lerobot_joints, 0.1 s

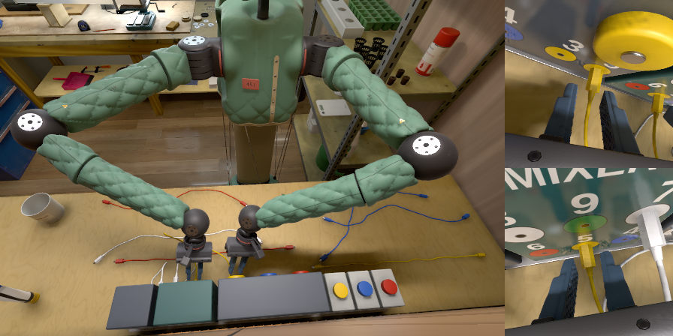R joints 94 51 -119 117 -141 64 -99, 775 -267 1058, 58 -11 -81, 2 -99 16, 25. L joints 98 15 -125 108 -145 50 -45, 762 -126 1048, 59 -29 -75, 6 -91 40, 25. Torso joints 889. Base. Camera 928 -90 1909, -57 4 -82, 5 100 2
{"right_j1.pos": 94.1, "right_j2.pos": 51.2, "right_j3.pos": -119.3, "right_j4.pos": 117.1, "right_j5.pos": -140.7, "right_j6.pos": 64.1, "right_j7.pos": -99.0, "right_grip.pos": 22, "left_j1.pos": 97.7, "left_j2.pos": 15.2, "left_j3.pos": -124.7, "left_j4.pos": 107.9, "left_j5.pos": -144.8, "left_j6.pos": 49.6, "left_j7.pos": -45.3, "left_grip.pos": 22, "t1.pos": 888.7, "forward.pos": 0.0, "left.pos": 0.0, "turn_left.pos": 0.0}

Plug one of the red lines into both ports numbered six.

{"right_j1.pos": 97.2, "right_j2.pos": 52.6, "right_j3.pos": -119.0, "right_j4.pos": 119.7, "right_j5.pos": -137.5, "right_j6.pos": 67.6, "right_j7.pos": -96.9, "right_grip.pos": 22, "left_j1.pos": 99.0, "left_j2.pos": 14.9, "left_j3.pos": -124.6, "left_j4.pos": 110.3, "left_j5.pos": -141.4, "left_j6.pos": 56.7, "left_j7.pos": -41.4, "left_grip.pos": 22, "t1.pos": 886.1, "forward.pos": -0.1, "left.pos": 0.1, "turn_left.pos": 0.0}
